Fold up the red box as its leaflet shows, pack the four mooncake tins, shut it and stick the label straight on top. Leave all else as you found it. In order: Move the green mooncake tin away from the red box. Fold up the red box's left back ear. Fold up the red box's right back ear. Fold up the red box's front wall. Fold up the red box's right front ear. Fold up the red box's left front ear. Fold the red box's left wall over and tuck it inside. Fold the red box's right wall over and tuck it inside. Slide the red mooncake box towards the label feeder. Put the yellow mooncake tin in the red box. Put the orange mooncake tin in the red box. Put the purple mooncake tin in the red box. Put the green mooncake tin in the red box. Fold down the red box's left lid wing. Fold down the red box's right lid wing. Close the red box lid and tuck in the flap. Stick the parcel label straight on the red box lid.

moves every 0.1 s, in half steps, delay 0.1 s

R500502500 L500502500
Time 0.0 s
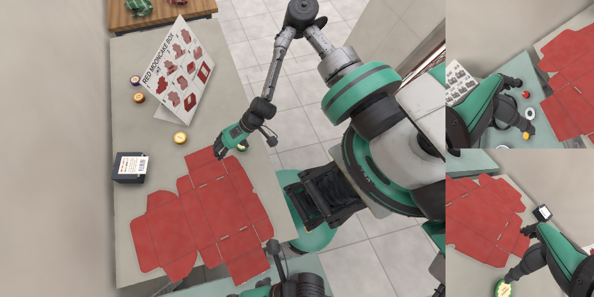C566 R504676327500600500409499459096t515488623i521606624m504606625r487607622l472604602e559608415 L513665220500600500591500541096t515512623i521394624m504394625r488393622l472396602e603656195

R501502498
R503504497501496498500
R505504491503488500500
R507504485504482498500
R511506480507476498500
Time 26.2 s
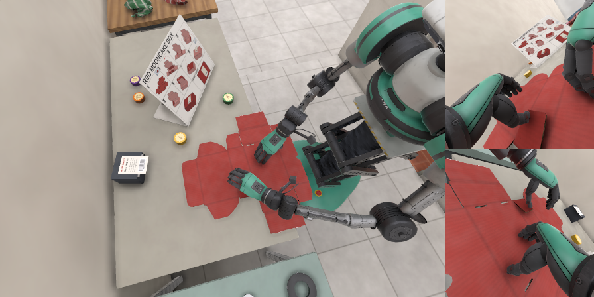C566 R545708336499600500425499434076t515504626i521593626m504596625r488597622l472597606e609690418 L512701309454582535565558451050t516485624i521420625m504420625r488419622l472417609e630677265

Rt500502500i501500500m500499501 Lt499502501
Rt500499500i500501500 Lt499502500
Rt500498500m500500501 L496506499t499502500
Rt500497500i500502500 Lt499502500
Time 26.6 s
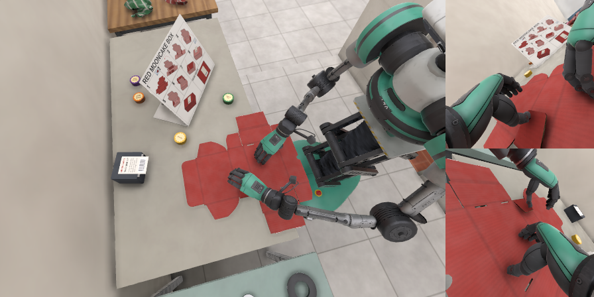C566 R545708336499600500425499434076t515503625i521593626m504596625r488597622l472597606e609690418 L512701309454582535565558451051t516485625i521420625m504420625r488419622l472417609e630677264

Lt499502500
Rt500496499
Ri500501500
Rt500496499i500501500m500501501
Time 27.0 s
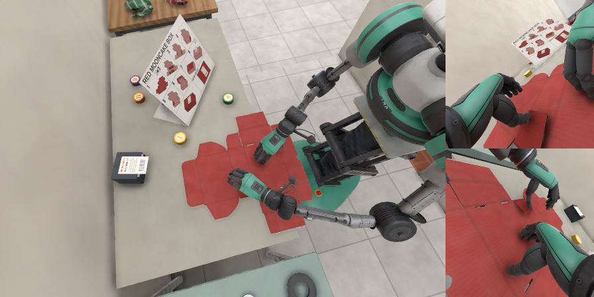C566 R545708336499600500425499434078t515502625i521595626m504595625r488597622l472597606e609690418 L512702309454582535565558451052t515487625i521420625m504420625r488419622l472417609e630677265

R498502499500500500500
hold
Rt500498500
R499504502
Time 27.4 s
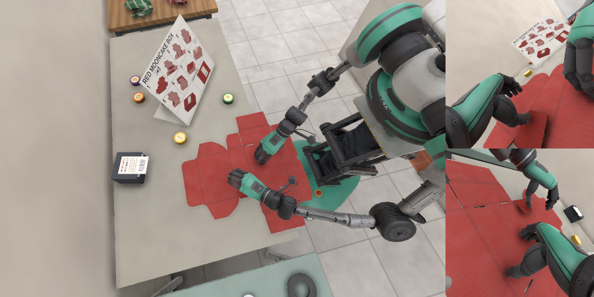C566 R545708336499600499425499434081t515499625i521596626m504596625r488597622l472597606e609690418 L512702309454582535565558451052t515487625i521420625m504420625r488419622l472417609e630677265

hold
R500502500500500500500
hold
hold
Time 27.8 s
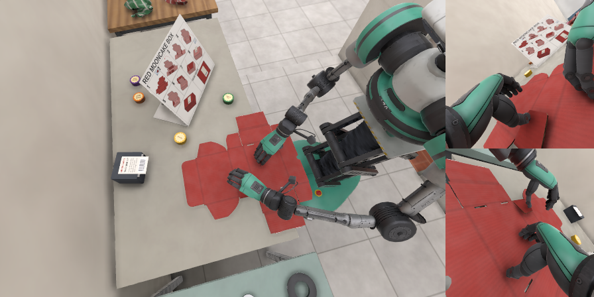C566 R545708336499600499425499434083t515498625i521596626m504596626r488597622l472597606e609690418 L512702309454582535565558451052t515487625i521420625m504420625r488419622l472417609e630677265

Lt501501499
L501498498t501503499i500498500m500497500r500498500l500498500
Rt500499500i500501500m500501500r500501500 L506472487t501509499i500492500m500492500r500492500l500492500
Rt500498500i500502500m500502500r500502500l500502499 L510442472t501517500i500487500m500487500r500487500l500488498
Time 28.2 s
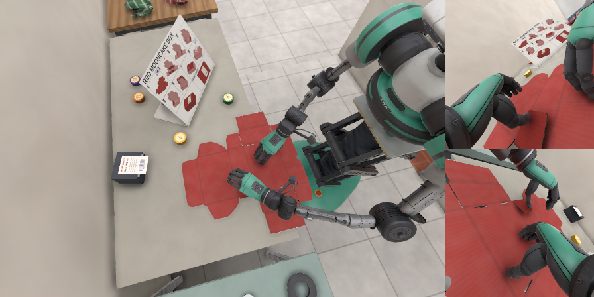C566 R545708336499600499425499434083t515498625i521596626m504596626r488597622l472597606e609690418 L512701309454582535565558451055t515488624i521419625m504418625r488418622l472416609e630677265

Rt500496500i500503500m500503500r500502500l500503499 L519432461t500519500i500486500m500486500r500486500l500489497
R499500502t500501500i500499500m500498500r500498500l500498501 L529444464t500510500
R494480513500498497500t500508500i500492500m500491500r500492500l500492503 L543472486495494491500t500501500
R486458527497496500500t500510500i500489500m500489500r500489500l500491503 L550498512489486478500
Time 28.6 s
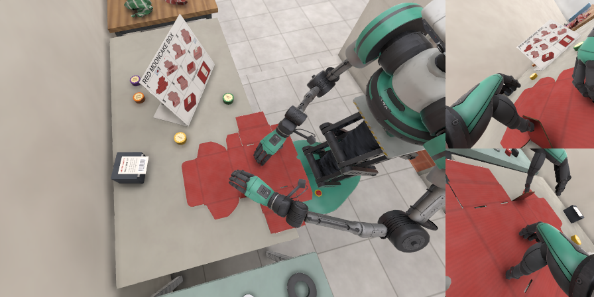C566 R545708336499600499425499434085t515497625i521597626m504597626r488597622l472597606e609690418 L516689302454582534566557451088t515506624i521404625m504404626r488403622l472403606e633673258

R467456535488492508500t500509500i500490500m500488500r500489500l500491502 L556518533487482471500
R450468536479484516500t500509500i500490500m500494500r500489500l500493501 L558526542487480469500
R438478538474480520500t500508500i500497500m500495500r500495500l500495500 L559530545487480469500
R434480539472478521500t500502500i500497500m500496500r500496500l500497500 L557530544487478469500
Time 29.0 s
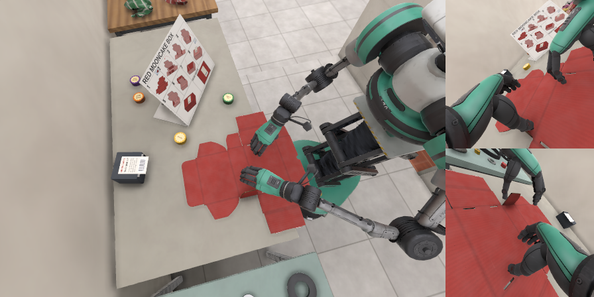C566 R537699342492599489431487429060t515509625i521583626m504584626r488583622l472585609e607689423 L528692308468592521581538455086t515504624i521403625m504403625r488403622l472403606e639671253

R433482541472480521500t500501500i500498500 L557532544487478469500
R433482541472480521500t500499500i500501500m500499500 L557530544484480469500
R433484541471480520500t500506499i500498499m500499499 L557532544484480469500
R433486541471478520500t500502500 L554532541486480470500
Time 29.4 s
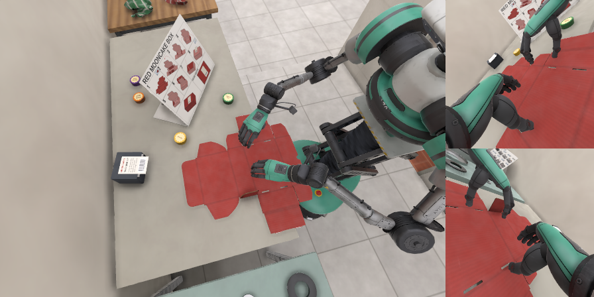C566 R523695350481593469445464424056t515511625i521582626m504581626r488581622l472583609e607686433 L541698316486599507593516466086t515504624i521403625m504403625r488403622l472403606e638675257

R435492542474480520500t500504500i500496500m500498500e483488512 L543538533491484477500
R435502545475482518500t500499500i500499500m500500501e481492495 L529544521493492484500
R431518547483488512500 L515550510496496492500
R426534550m500501500 L505548504
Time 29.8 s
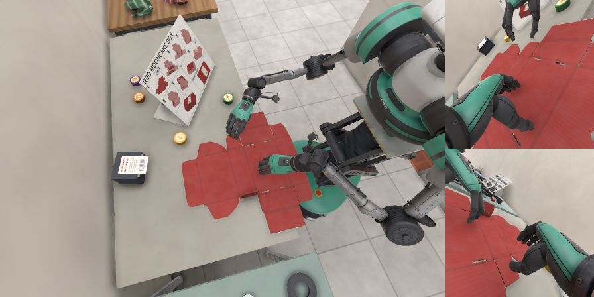C566 R509693358475583450461444426051t515514625i521579625m504580626r488581622l472583609e603683436 L549706321500600500597500474086t515504624i521403625m504403625r488403622l472403606e636678262

R433554544 L500536500
R445564535 L498514499
R469552519
R487526507502500501500
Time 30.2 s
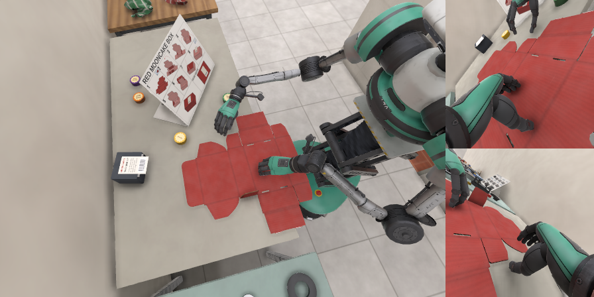C566 R497703366475582448463443427052t515513625i521580625m504581625r488581622l472583609e596680431 L549710322499600500597501475085t515504624i521403625m504404625r488403622l472403606e638679263

hold
L501510498t499499501m500498501
hold
L501512498497502503500
Rt499498500 L507516498495502516500t499500500
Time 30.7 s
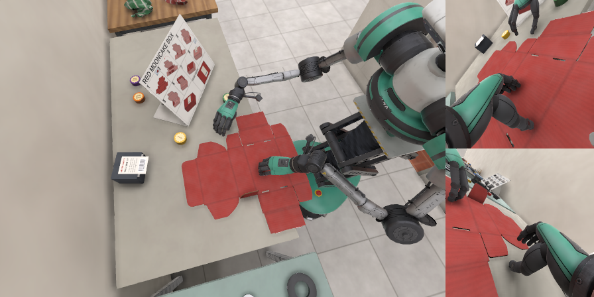C566 R496704367474582449463443427051t516514624i521580625m504581625r488581622l472583609e595680430 L549710322499600500597501475084t515503625i521403625m504404625r488403622l472403606e638679263

L510518498492502529500
L513522497491502534500
R499504489t498497500 L511524496493502528500t498500499m500498500
R500502472 L508526496496500515500
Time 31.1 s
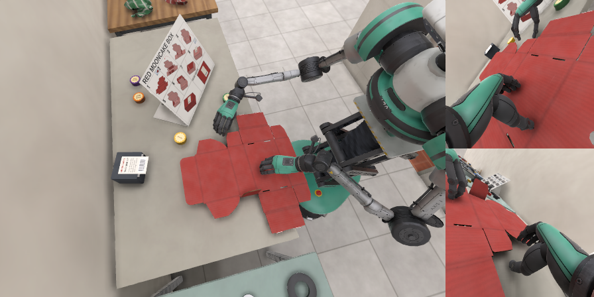C566 R496704367474582449463443427051t515515624i521580625m504581625r488581622l472583609e595680430 L550710322482598496595516474084t516503625i521403625m504404625r488403622l472403606e645681262

R501502454t499497500
R499502448 Lm500500501
R498500458t501498500 L497524495501502493500t498503500
R499502473 L492522494505502478500
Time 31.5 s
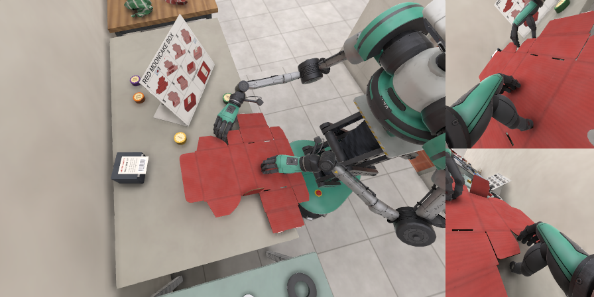C566 R496704360474582449463443427052t514512624i521580625m504578625r488581622l472583609e595680427 L551710322475597494594523474084t515501624i521403625m503401625r488403622l472403606e648681261

Rt501501500m500504501 L489522494507502467500t498503500m502501501
L489524494509502461500
R502492494t501502500 L492522494507502467500t497503499
R515468481t501502500 Lm502500501
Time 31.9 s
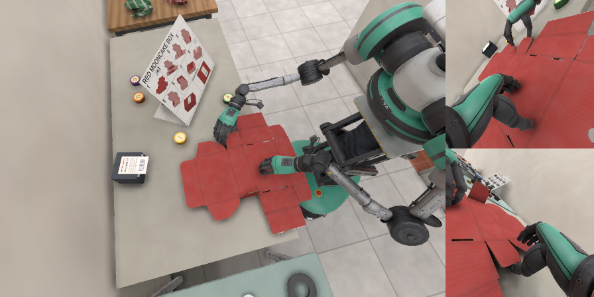C566 R497703357474582449463443427054t514512624i521580625m504581626r488581622l472583609e594681426 L550710322492600498596507474085t516503625i521403625m503403625r488403622l472403606e641680262

R523450465t501503500 L503522497501502493500
R524448448
R521462437500502500500 Lm501500502
R518480427t502502500m500499499
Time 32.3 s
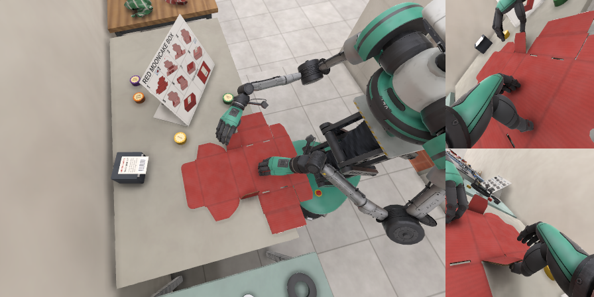C566 R501695351474582449463443427052t514513624i521580625m504581626r488581622l472583609e595681427 L549710321499600500597501474086t514504624i521403625m504403625r488403622l472403606e638679263

R515504425
R514524426
R509540438 Lt499500500
R504546454 Lm502499501
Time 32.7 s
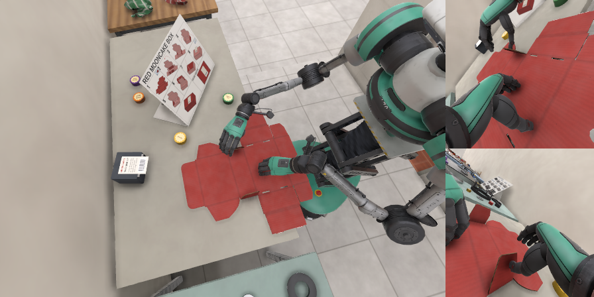C566 R504694336474582449463443427052t515513624i521580625m504580625r488581622l472583609e595682421 L549710321499600500597501474086t514504624i521403625m504403625r488403622l472403606e638679263

R500540472
R499524489
Rm500501501 Lt499500501
Rt501500501
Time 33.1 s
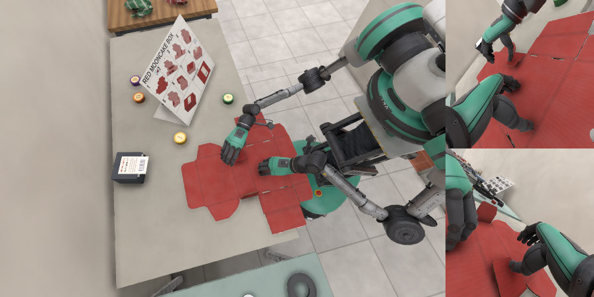C566 R505701329474582449462443427050t516515624i521580625m504580625r488581622l472583609e595683416 L549710321499600500597501474086t515504624i521403625m504403625r488403622l472403606e638679263

hold
R497504500t500499501
Rt500498500 Lt500497501i500503501m500501501
L498504499500500500500t500489501i500507501m500504500
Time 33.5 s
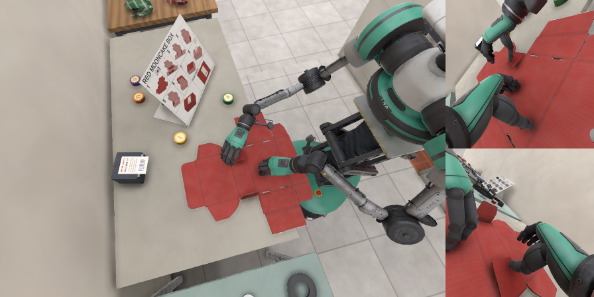C566 R505701330474582449462443427050t516515625i521580625m504581626r488581622l472583609e595683416 L549710321499600500597501474085t515503625i521403625m504403625r488403622l472403606e638679263

Rt499497499 Lt501480501i500511501m500506500
Lt501480501i500510501
Lt501483500
Lt501486499
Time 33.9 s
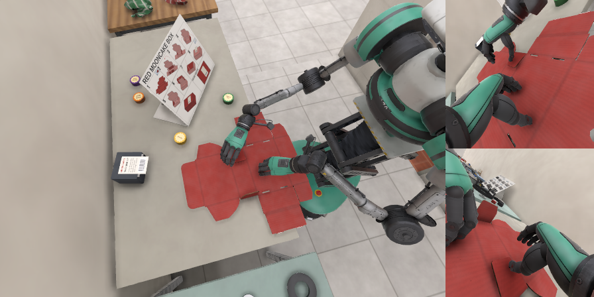C566 R504701329474582449462443427052t516514624i521580625m504581626r488581622l472583609e595683416 L549709321499600500597501475067t515492626i521412627m504408625r488403622l472403606e638679263

Lm500501500
L500502500500500500500
hold
Lt500497500
